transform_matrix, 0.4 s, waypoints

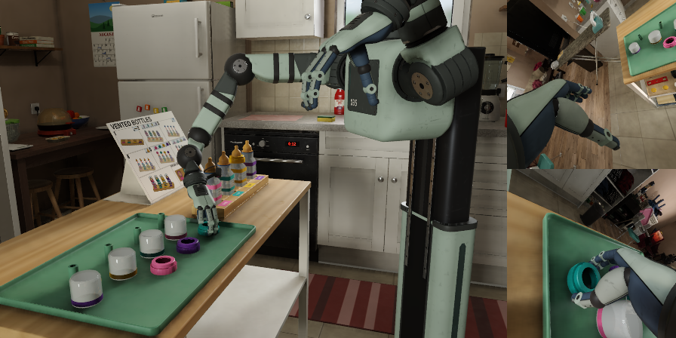R 492 -149 21, -1 -1 -100, -17 99 0, 50, tips 12 9 105, 20 72 105, 5 72 105, -8 34 53. L 387 408 395, 0 0 -100, -100 0 0, 81, tips 13 10 103, 18 -89 104, 3 -90 105, -11 -90 102. Base. Camera 667 977 442, -25 -94 -23, -96 26 -1
right matrix: -0.986 -0.166 -0.006 0.492 -0.166 0.986 -0.005 -0.149 0.007 -0.004 -1.000 0.021; gripper: 0.050; thumb: 0.012 0.009 0.105; index: 0.020 0.072 0.105; middle: 0.005 0.072 0.105; ring: -0.008 0.034 0.053
left matrix: 0.000 -1.000 -0.002 0.387 -1.000 0.000 -0.001 0.408 0.001 0.002 -1.000 0.395; gripper: 0.081; thumb: 0.013 0.010 0.103; index: 0.018 -0.089 0.104; middle: 0.003 -0.090 0.105; ring: -0.011 -0.090 0.102
base: 0.000 0.000 0.000

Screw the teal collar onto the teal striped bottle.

right matrix: -0.986 -0.165 -0.005 0.482 -0.165 0.986 -0.005 -0.177 0.006 -0.005 -1.000 0.084; gripper: 0.035; thumb: 0.014 0.030 0.101; index: 0.019 0.059 0.104; middle: 0.005 0.060 0.103; ring: -0.008 0.034 0.051
left matrix: 0.000 -1.000 -0.001 0.386 -1.000 0.000 -0.001 0.408 0.001 0.001 -1.000 0.395
base: 0.000 0.000 0.001
